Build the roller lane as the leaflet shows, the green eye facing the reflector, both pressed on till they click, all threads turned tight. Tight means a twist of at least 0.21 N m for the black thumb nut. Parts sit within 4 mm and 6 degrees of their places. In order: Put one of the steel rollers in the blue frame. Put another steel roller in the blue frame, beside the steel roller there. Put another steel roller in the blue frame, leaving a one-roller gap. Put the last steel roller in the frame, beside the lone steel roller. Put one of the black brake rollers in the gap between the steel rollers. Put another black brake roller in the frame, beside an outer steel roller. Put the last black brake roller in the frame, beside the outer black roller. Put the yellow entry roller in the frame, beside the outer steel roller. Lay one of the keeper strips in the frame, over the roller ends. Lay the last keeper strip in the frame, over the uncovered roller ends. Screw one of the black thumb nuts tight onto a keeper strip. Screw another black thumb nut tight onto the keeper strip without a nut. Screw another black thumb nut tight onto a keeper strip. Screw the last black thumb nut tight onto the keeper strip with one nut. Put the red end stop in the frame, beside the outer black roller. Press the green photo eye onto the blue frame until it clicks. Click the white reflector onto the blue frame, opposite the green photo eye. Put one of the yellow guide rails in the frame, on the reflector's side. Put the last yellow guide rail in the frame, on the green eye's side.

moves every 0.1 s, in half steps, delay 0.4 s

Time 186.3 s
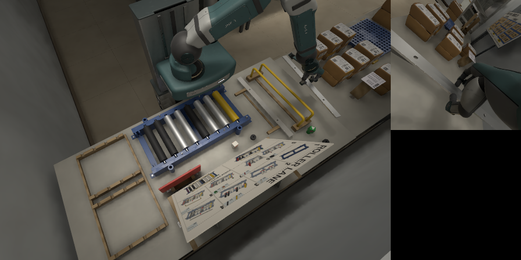C564 R637698409503599487596500527010t517528607i518565609m505540564e556574400

R448478439504518501500
R444476432504520501500
R446476432504522501500
R450480437504520501500
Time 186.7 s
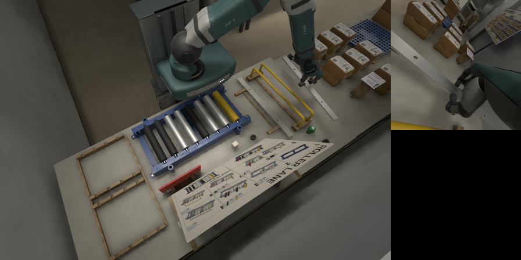C564 R630695402502599489598500519010t517528607i518565609m505540564e553570397

R459484449504516499500
R475490469502510499500
R490496486
hold
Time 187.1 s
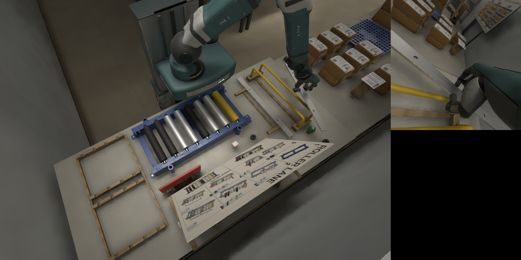C564 R621691390501600492600499506010t517528607i518565609m505540564e547563391

hold
hold
hold
B497500499
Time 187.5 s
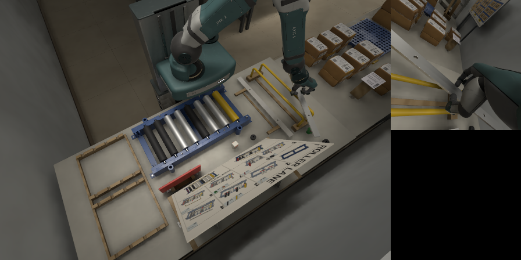C564 R618690386501600493600499502010t517528607i518565609m505540564e545561390

R500498500 B487500497
B472500494
B457500492
B447500490
B440501488
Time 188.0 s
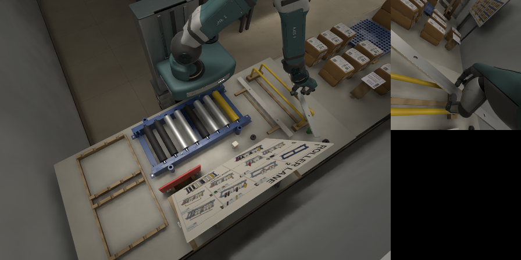C564 R617690386501600493600499502010t517528607i518565609m505540564e544561391

B438501487
B439501489
B444500491
B453500491
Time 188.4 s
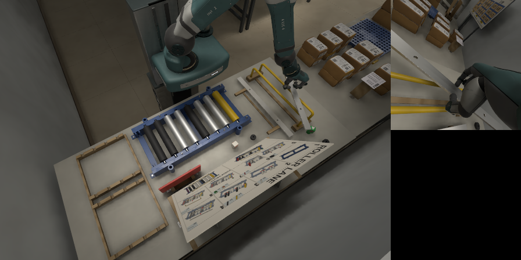C564 R608690400501600492600499499010t517528607i518565609m505540564e533561407

B465500493
B480500495
B492500496
B496500490
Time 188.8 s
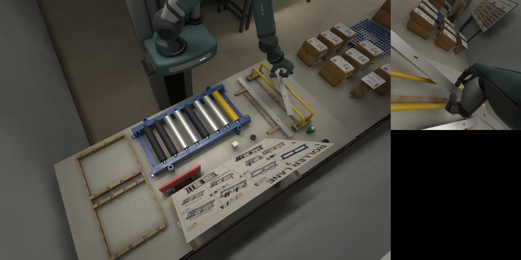C564 R596690418501600492600499496010t517528607i518565609m505540564e522561426

B493500478
R498498501 B487500465
B482501454
R499498498 B478501443
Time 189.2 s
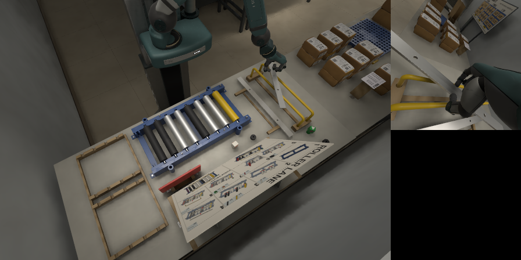C564 R592690422500600492600499494010t517528607i518565609m505540564e520561430

B475502435
B472502428
B470502424
B469502421
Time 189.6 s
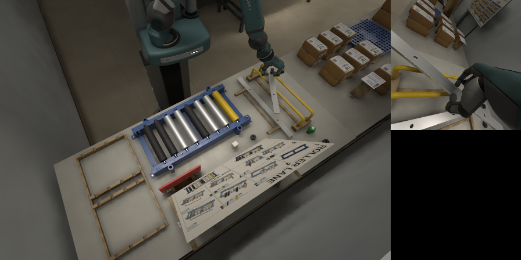C564 R586690413500600492599499484010t517528607i518565609m505540564e514561429

R499498498 B469502420
B469502421
B471502424
B473502429
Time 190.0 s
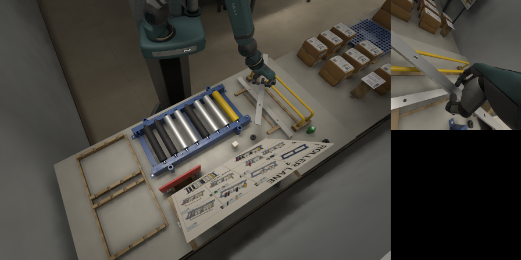C564 R571690397498600493593499463010t517528607i518565609m505540564e503561429

B476502437
B479502446
B483501457
R500498500 B487501469
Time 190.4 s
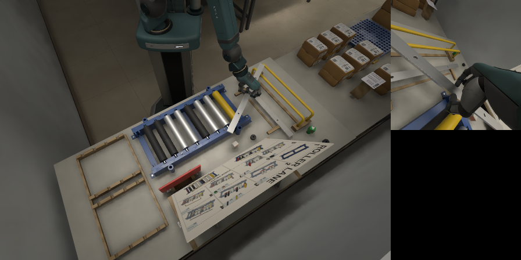C564 R551690385496600493582499443010t517528607i518565609m505540564e493561430

R502500501 B492501481
B497501491
hold
R500498500
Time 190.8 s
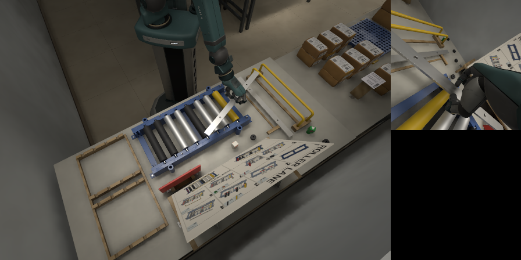C564 R537690379495600494573499432010t517528607i518565609m505540564e487561433

hold
hold
hold
R496500495
